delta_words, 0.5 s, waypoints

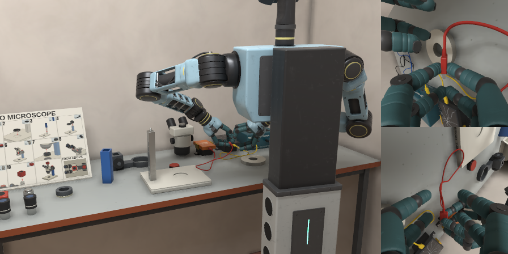R 193 489 1615, -71 69 16, -70 -71 -6, 34, tips 19 -25 131, 19 25 131, -19 25 131, -19 -26 131. L 159 506 1689, 69 71 13, -71 70 -6, 2, tips 19 8 131, 19 -10 131, -19 -3 129, -19 7 129. Base. Camera 607, 0 25 97, 100 1 0

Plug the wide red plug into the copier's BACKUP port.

R left 10 down 13 away 5 tipleft 2 close 10t500506500i500495500m500496500r500505500 L right 0 close 2t500484492i500525487m500517490r500483491 B500500500
